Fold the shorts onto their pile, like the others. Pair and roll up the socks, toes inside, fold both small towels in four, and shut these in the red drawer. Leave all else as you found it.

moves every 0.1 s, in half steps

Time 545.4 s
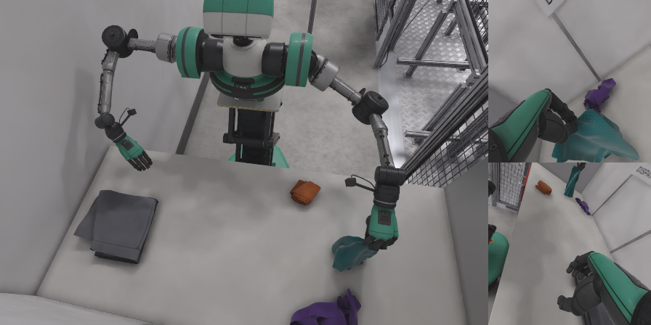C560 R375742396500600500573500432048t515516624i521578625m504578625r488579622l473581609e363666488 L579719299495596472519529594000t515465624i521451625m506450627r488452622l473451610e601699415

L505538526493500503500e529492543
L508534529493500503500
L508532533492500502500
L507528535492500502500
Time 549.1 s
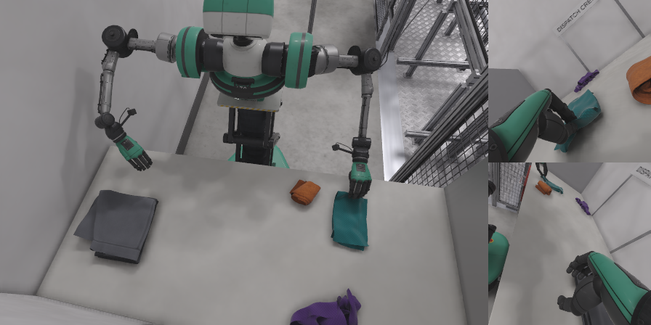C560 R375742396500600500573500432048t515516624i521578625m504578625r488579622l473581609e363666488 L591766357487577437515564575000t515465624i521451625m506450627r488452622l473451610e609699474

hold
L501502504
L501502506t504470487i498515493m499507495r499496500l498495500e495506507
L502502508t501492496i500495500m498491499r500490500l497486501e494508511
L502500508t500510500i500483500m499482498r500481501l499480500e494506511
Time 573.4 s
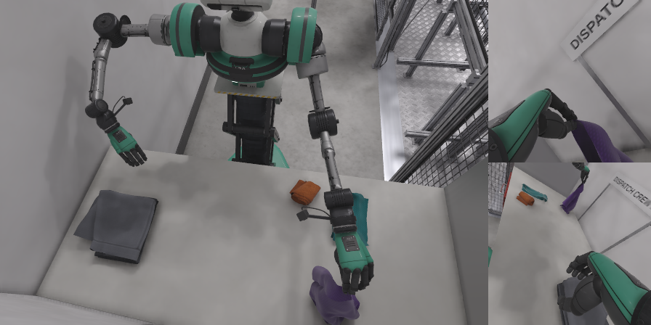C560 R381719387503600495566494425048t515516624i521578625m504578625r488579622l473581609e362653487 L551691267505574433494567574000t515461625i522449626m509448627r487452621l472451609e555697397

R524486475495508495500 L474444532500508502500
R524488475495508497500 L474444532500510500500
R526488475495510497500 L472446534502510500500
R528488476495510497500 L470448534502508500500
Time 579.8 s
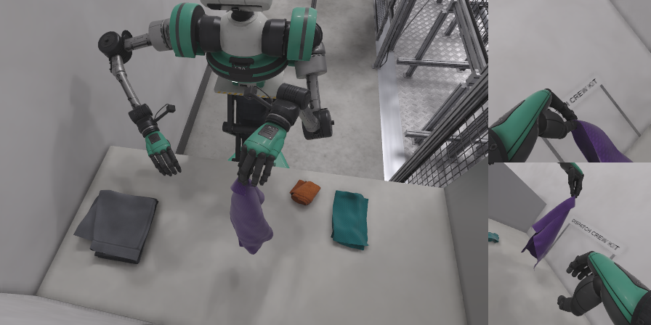C560 R425703364529582451542443429048t515516624i521578625m504578625r488579622l473581609e362666478 L491639320465574443539567563000t515460625i522449626m509447627r487452621l472451609e550692393

hold
hold
hold
hold
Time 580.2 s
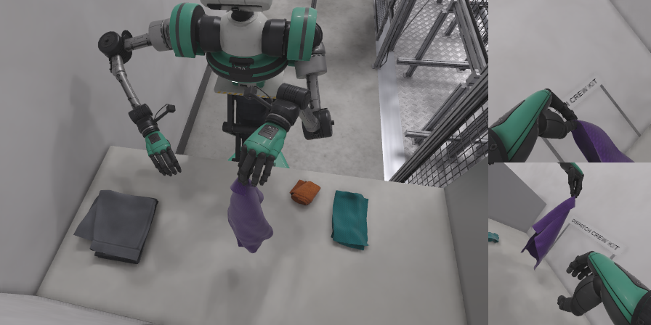C560 R425703364529582451542443429048t515516624i521578625m504578625r488579622l473581609e362666478 L491639320465574443539567563000t515460625i522449626m509447627r487452621l472451609e550692393

hold
hold
hold
hold
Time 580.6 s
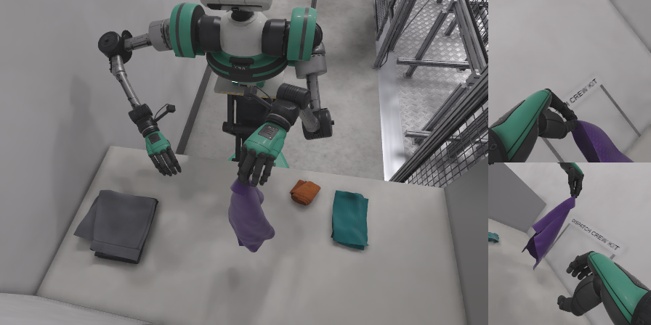C560 R425703364529582451542443429048t515516624i521578625m504578625r488579622l473581609e362666478 L491639320465574443539567563000t515460625i522449626m509447627r487452621l472451609e550692393

hold
hold
hold
hold
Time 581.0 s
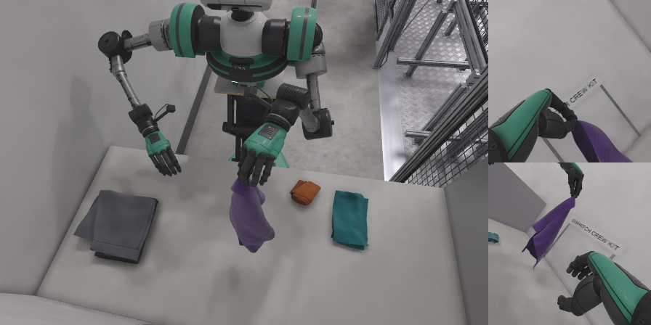C560 R425703364529582451542443429048t515516624i521578625m504578625r488579622l473581609e362666478 L491639320465574443539567563000t515460625i522449626m509447627r487452621l472451609e550692393

hold
hold
hold
hold
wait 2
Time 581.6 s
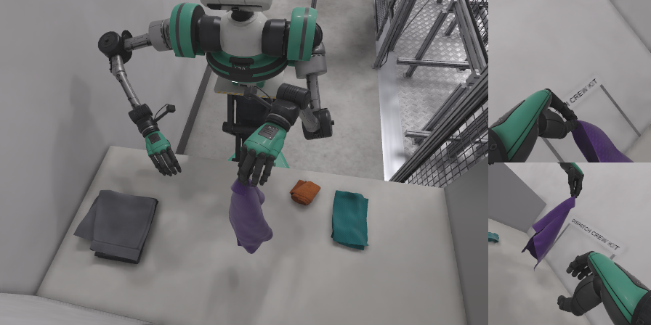C560 R425703364529582451542443429048t515516624i521578625m504578625r488579622l473581609e362666478 L491639320465574443539567563000t515460625i522449626m509447627r487452621l472451609e550692393

Re501508504
Re503518506
Re505526505
Re505530507
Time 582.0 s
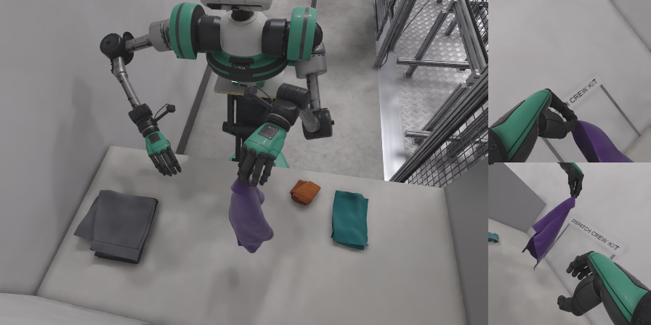C560 R425703364529582451542443430048t515516624i521578625m504578625r488579622l473581609e363669479 L491639320465574443539567563000t515460625i522449626m509447627r487452621l472451609e550692393

Re508536509
Re512542508
Re516550509
Re520558508
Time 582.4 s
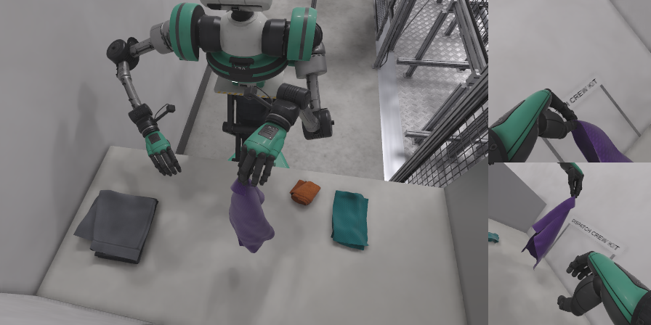C560 R425703364529582451542443430048t515516624i521578625m504578625r488579622l473581609e365678480 L491639320465574443539567563000t515460625i522449626m509447627r487452621l472451609e550692393

Re526566509
Re534574508
R498498500e542578504
Re549578501
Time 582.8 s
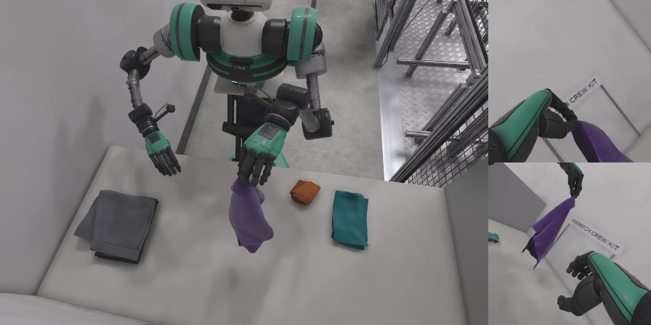C560 R425703364529582451542443430048t515516624i521578625m504578625r488579622l473581609e372692482 L491639320465574443539567563000t515460625i522449626m509447627r487452621l472451609e550692393

Re556578497
Re562574492
Re567570489
Re570566484
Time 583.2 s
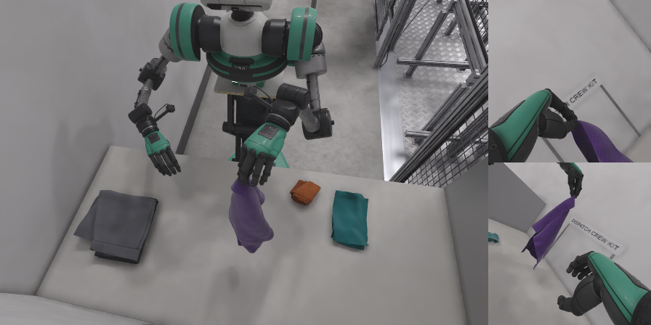C560 R425703364530582451542443430048t515516624i521578625m504578625r488579622l473581609e385708480 L491639320465574443539567563000t515460625i522449626m509447627r487452621l472451609e550692393

R508498500498502498500e563552490
R519498502491504496500e547536503
R536498505484504493500
R552502506478506490500
